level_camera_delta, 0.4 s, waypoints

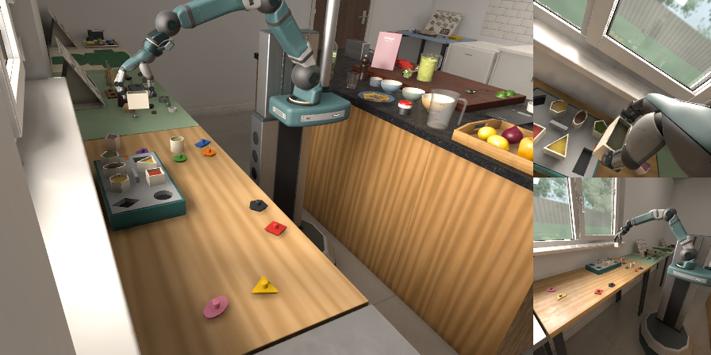R -384 373 1173, 5 99 -16, -95 0 -32, 57, tips 15 10 124, 23 82 125, 6 81 125. Base. Camera 643, 3 48 88, 100 -5 0

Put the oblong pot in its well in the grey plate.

R501500499500500500485t501516498i499491499m501491499 B430500500
